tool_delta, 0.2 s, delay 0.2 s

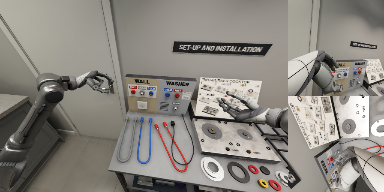R 377 310 377, -55 -17 82, 12 95 28, 47, tips 13 19 134, 25 82 136, 7 83 135, -11 44 71. L -187 308 471, 77 63 8, -16 32 -93, 48, tips 13 -19 134, 26 -83 136, 7 -83 136, -11 -44 71. Base. Camera 1591, 0 62 78, 100 0 0

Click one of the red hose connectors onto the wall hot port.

R499556507506543532501t500500500i500500500m500500500r500500500 L492507576492486524501t500501500i500500500m500499500r500500500 B500500500
